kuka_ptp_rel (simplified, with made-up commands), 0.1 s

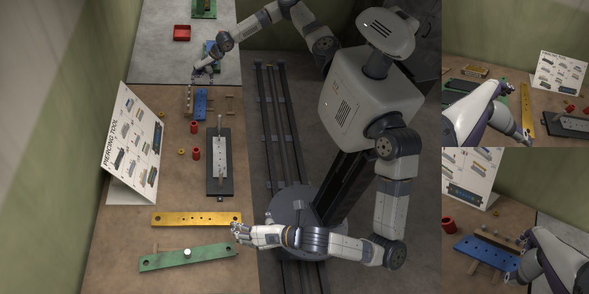R joints 60 93 -87 96 89 -26 27, 470 -538 102, 5 27 -96, 95 -32 -4, 47, tips 15 4 125, 15 89 125, 6 44 74, -10 40 66, -21 39 60. L joints 9 39 9 115 72 -70 38, 519 252 229, 7 -77 -64, -100 -9 0, 96, tips 15 12 123, 21 -106 124, 4 -106 125, -13 -107 122, -28 -104 102. Torso joints 733. Base. Camera 788 676 1219, -21 -58 -79, -96 28 4

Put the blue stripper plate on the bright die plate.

R: PTP_REL {A1 0.26, A2 -1.51, A3 0.91, A4 2.97, A5 -9.21, A6 -4.28, A7 7.94}
R: GRIP(47.4)
